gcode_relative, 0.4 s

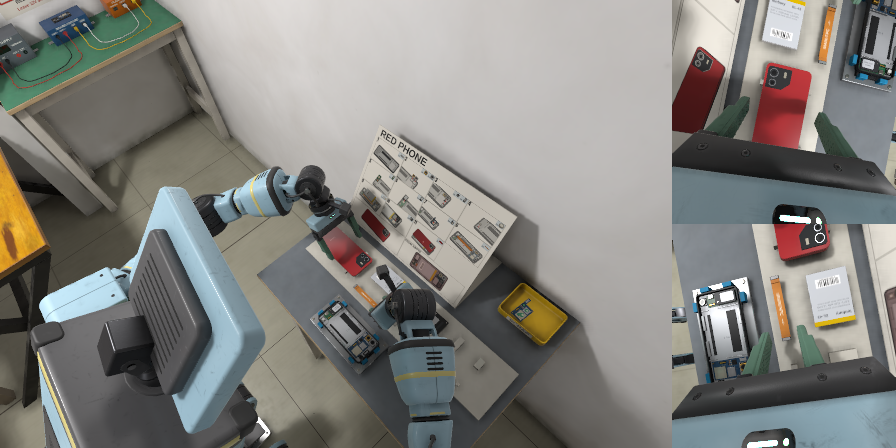R 581 -94 47, 0 49 -87, 100 1 0, 36. L 632 103 56, -1 -49 -87, -100 1 0, 92. Base. Camera 320 -391 1025, 29 48 -83, 75 -65 -11

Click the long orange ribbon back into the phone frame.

T1 G91 G1 X0.0 Y0.4 Z-11.5 A0.0 B-0.4 C-0.3 S22.3
